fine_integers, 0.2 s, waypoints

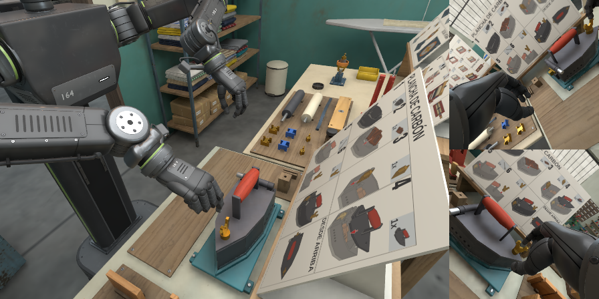R 582 -140 158, 17 3 -98, 97 15 18, 27, tips 13 12 105, 13 67 105, 5 37 63, -8 34 56, -18 33 51. L 502 135 208, 0 1 -100, -100 3 0, 16, tips 12 -25 105, 20 -53 105, 5 -54 106, -9 -34 56, -18 -33 50. Base. Camera 773 -391 533, -39 69 -61, 88 47 -4
58172,-13977,15806,19709,22926,2095,2695,1280,1230,10463,1275,6685,10528,497,3685,6257,-846,3379,5585,-1829,3285,5053,50181,13531,20769,-21883,22469,85,1564,1237,-2530,10465,2032,-5328,10538,495,-5380,10572,-854,-3404,5563,-1761,-3321,4977,0,0,0

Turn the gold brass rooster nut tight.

58109,-14292,14436,19462,23061,2045,2723,1267,1209,10461,1271,6705,10529,497,3691,6286,-848,3381,5599,-1782,3286,4994,50190,13529,20753,-21884,22469,78,1613,1225,-2518,10465,2034,-5324,10538,495,-5377,10574,-856,-3403,5560,-1740,-3324,4957,0,-3,2
